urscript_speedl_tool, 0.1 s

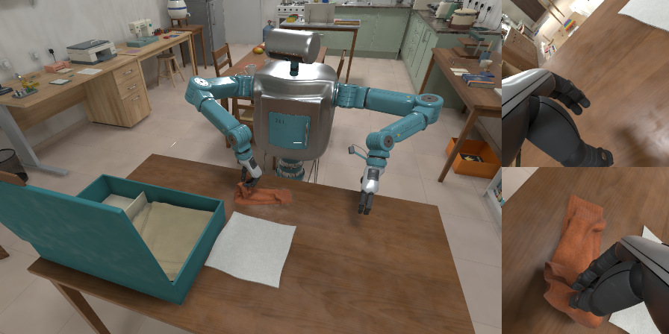R -38 716 853, -39 90 20, 79 43 -42, 0, tips 15 37 125, 22 52 126, 4 51 126. L 378 690 693, 0 100 0, 31 0 95, 64, tips 15 -7 124, 21 -86 125, 4 -86 126. Base. Camera 1592, -1 60 80, 100 2 0

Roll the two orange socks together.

speedl(in_tool([0.001, 0.045, -0.019, 0.57, -0.11, -0.19]), a=5) # right
rq_move(255) # right
set_thumb([0.000, 0.000, 0.000]) # right
set_index([0.000, 0.000, 0.000]) # right
set_middle([0.000, 0.000, 0.000]) # right
speedl(in_tool([0.000, 0.000, 0.000, 0.00, 0.00, 0.00]), a=5) # left
rq_move(84) # left
set_thumb([0.000, 0.000, 0.000]) # left
set_index([0.000, 0.000, 0.000]) # left
set_middle([0.000, 0.000, 0.000]) # left
set_base([0.000, 0.000, 0.00])
